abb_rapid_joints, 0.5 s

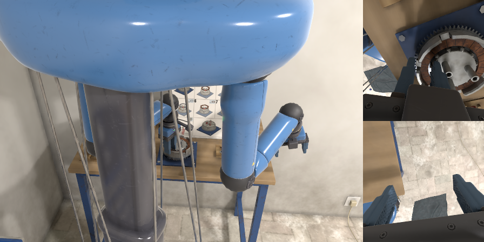R joints 18 -3 110 0 -86 140, 476 -344 132, 35 -11 -93, 34 -91 23, 94. L joints -18 -9 107 0 -98 98, 369 123 67, 1 -1 -100, 98 -18 1, 29. Torso joints 830. Base. Camera -590 -348 920, 76 33 -56, 41 -91 1
T_ROB_R: MoveAbsJ [18.0,-2.5,110.1,0.1,-86.3,139.6], vmax, fine, tool0;
T_ROB_R: g_MoveTo 94.0;
T_ROB_L: MoveAbsJ [-17.6,-8.7,107.2,0.3,-98.0,97.5], vmax, fine, tool0;
T_ROB_L: g_MoveTo 29.1;
Set_torso [830.1];
Set_base [0.0,0.0,0.0];

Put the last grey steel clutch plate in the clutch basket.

T_ROB_R: MoveAbsJ [17.9,-2.6,110.3,0.1,-86.4,139.6], vmax, fine, tool0;
T_ROB_L: MoveAbsJ [-13.8,-11.9,119.3,-1.3,-102.5,95.4], vmax, fine, tool0;
T_ROB_L: g_MoveTo 25.1;
Set_base [0.0,0.1,0.0];
